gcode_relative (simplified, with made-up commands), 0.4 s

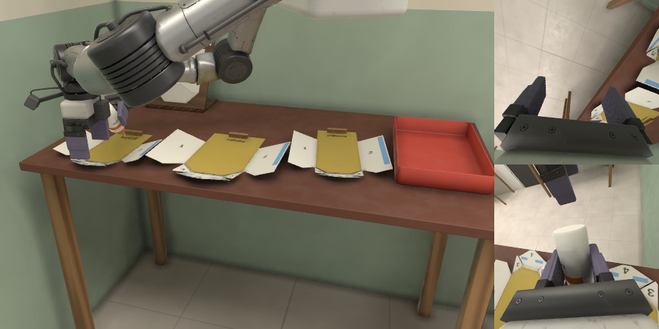R 452 -244 138, 8 87 -48, 97 -18 -17, 41. L 486 -63 151, 0 0 -100, -32 -95 0, 94. Base. Camera 357 860 516, -20 -88 -43, -97 22 0

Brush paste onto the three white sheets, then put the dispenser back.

T1 G91 G1 X88.9 Y11.7 Z-0.6 A-1.1 B-13.7 C9.2 S35.7
